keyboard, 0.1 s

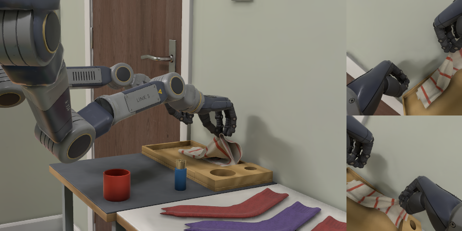R 130 308 1413, 36 88 30, 69 -47 55, 0, tips 15 37 123, 22 48 125, 4 48 125, -13 47 122, -28 49 109. L 46 309 1560, 45 88 14, -83 47 -30, 0, tips 14 -43 122, 21 -50 125, 5 -49 124, -13 -48 122, -28 -49 109. Base. Camera 413, 0 19 98, 100 -1 0

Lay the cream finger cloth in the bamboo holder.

R> a7 f8 s4 j1 L> a7 f7 s4 j1
